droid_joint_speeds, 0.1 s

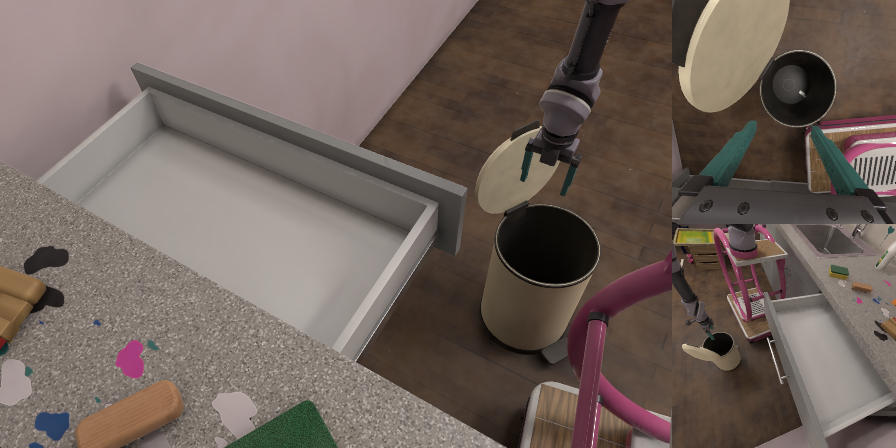R joints 56 74 2 104 -41 3 -95, 501 -493 646, 0 0 -100, -98 19 0, 80. Camera 536 406 1618, 30 -53 -79, -92 -37 -11

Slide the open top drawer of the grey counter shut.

[-0.28, -0.32, 0.10, 0.04, 0.83, 0.33, -0.68, 0.00]
